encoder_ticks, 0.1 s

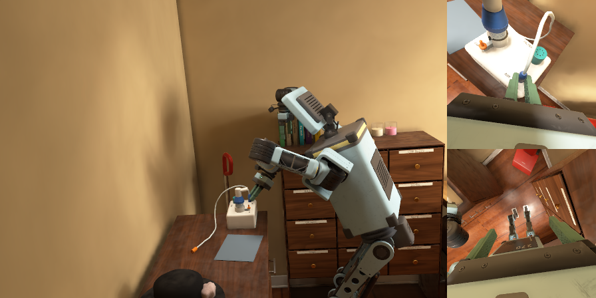R joints 153 27 -82 100 -49 107 -98, 352 -94 320, 0 0 -100, 0 -100 0, 110. L joints -31 146 56 135 74 -98 142, 434 259 93, 48 55 -69, 75 -66 0, 14. Torso joints 434. Base. Camera -314 1994 837, 43 -87 -25, -90 -42 -10
3790,2355,1121,3185,1491,3267,935,110,1701,3706,2686,3585,2895,928,3668,14,434,0,0,2048

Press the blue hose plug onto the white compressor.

3792,2354,1121,3184,1492,3268,935,110,1706,3697,2691,3583,2907,940,3652,9,433,0,0,2048
